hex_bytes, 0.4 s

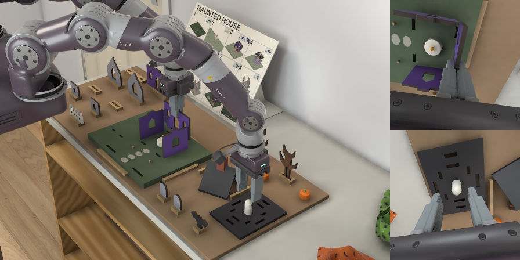R 120 1013 1290, 0 100 0, -60 0 80, 44. L -70 982 1633, -1 100 0, 81 1 59, 6. Base. Camera 1107, -1 54 84, 100 2 0

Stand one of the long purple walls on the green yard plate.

7FC8077FB8008008008877FC7F7847800800800FFF800800800
